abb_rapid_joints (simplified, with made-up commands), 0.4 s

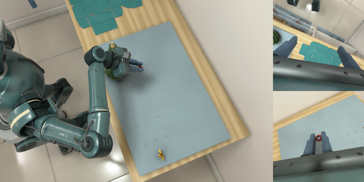R joints 133 53 -108 117 -110 91 86, 504 -282 245, 68 -35 -64, -45 -89 0, 17. L joints 160 45 -110 102 -36 111 -121, 288 209 345, 0 0 -100, 0 100 0, 110. Torso joints 259. Base. Camera 259 -613 1116, 19 27 -94, 82 -58 0
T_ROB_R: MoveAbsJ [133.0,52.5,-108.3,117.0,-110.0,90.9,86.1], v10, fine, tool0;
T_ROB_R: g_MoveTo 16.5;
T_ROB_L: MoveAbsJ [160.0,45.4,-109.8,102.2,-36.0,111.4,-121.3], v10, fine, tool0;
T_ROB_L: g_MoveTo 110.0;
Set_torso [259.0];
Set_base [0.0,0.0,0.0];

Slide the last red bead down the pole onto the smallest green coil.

T_ROB_R: MoveAbsJ [136.2,37.9,-101.7,113.8,-100.3,97.2,93.4], v300, fine, tool0;
T_ROB_R: g_MoveTo 0.1;
T_ROB_L: MoveAbsJ [160.0,45.5,-109.8,102.4,-36.1,111.2,-121.2], v10, fine, tool0;
Set_base [-0.2,0.1,0.0];
